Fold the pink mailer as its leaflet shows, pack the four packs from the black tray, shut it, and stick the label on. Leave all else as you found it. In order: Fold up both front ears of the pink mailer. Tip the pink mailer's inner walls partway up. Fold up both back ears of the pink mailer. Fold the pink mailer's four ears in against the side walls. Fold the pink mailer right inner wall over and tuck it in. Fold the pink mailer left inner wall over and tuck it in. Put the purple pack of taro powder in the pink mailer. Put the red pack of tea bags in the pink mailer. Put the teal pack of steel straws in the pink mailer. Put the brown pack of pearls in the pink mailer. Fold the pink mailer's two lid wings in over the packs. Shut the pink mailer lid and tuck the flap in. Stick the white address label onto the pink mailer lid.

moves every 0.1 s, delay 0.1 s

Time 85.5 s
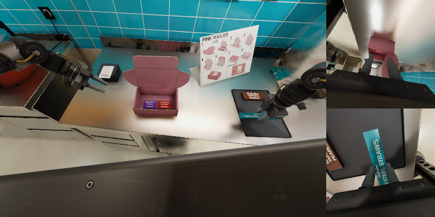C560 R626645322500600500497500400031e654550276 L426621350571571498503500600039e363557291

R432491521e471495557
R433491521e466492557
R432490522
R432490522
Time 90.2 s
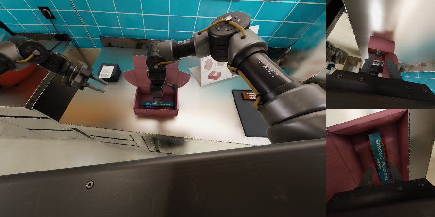C560 R494644349500600501496501400044e548548338 L426621350571570498503500600039e363557291

R522482499
R541493498
R559498497
R569500496e567495499
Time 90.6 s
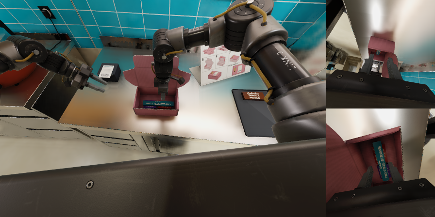C560 R504635348500600501496501400044e559541339 L426620350571570498503500600039e364557291

R571499495e566493493
R571499495e566494489
R570500496499500500503e565497484
R569501500
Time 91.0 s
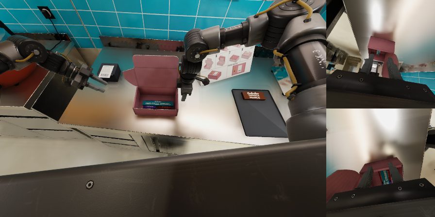C560 R531635347500600501496501400044e585539337 L426620350571571497503500600039e363557291

R570505502499499500506
R570505507
R570507510500499499504
R568508512e543502473
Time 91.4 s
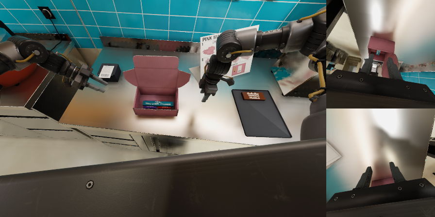C560 R559637348499600500497500400050e610540328 L426621350571571498503500600039e363557291

R568509513500500499503e537500474
R568509514
R568509513501499500504
R568509513
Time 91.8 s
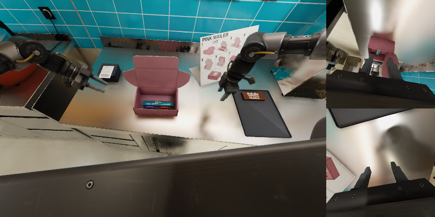C560 R587640353500600500498500400057e626541317 L426621350571570498503500600039e363557291

R568509513500499500504
R568509513
R567508513500499499504
R568508513501499499500e507512494
